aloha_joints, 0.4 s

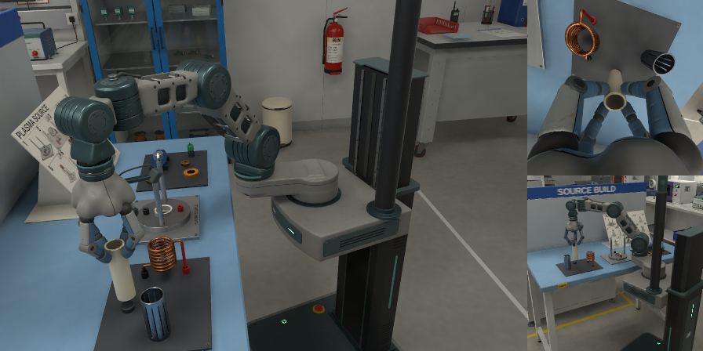R joints 17 -48 32 62 -2 86 -9, 607 194 1040, 0 0 -100, 73 69 0, 33, tips 0 -26 157, 26 0 157, 0 26 157, -26 0 157. Torso joints 569. Base. Camera 602 934 1552, -34 -81 -47, -92 40 -3
[0.296, -0.845, 0.554, 1.083, -0.041, 1.503, -0.166, 0.21, 0.000, -0.026, 0.157, 0.026, 0.000, 0.157, 0.000, 0.026, 0.157, -0.026, 0.000, 0.157, 0.569, 0.000, 0.000, 0.000]

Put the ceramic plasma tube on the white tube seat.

[0.465, -0.929, 0.388, 1.222, 0.054, 1.534, -0.331, 0.11, 0.000, -0.016, 0.152, 0.008, 0.000, 0.149, 0.000, 0.009, 0.149, -0.009, 0.000, 0.149, 0.569, 0.000, 0.000, 0.000]
